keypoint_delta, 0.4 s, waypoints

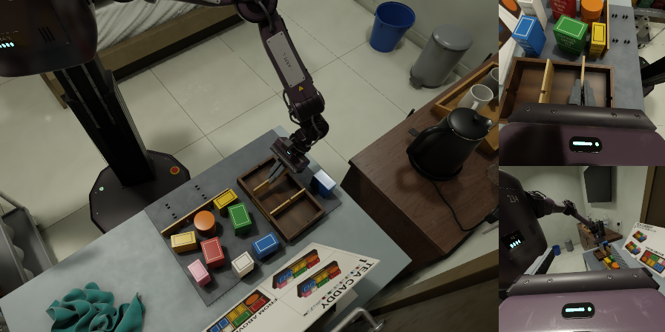R -507 538 395, 93 7 37, 36 11 -92, 110. L 87 925 481, -53 74 -41, -61 0 79, 4. Base. Camera 1015, 2 87 49, 100 -2 0

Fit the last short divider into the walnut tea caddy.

R500500500500500500500500500 L504510502498494493492494501 B500500500
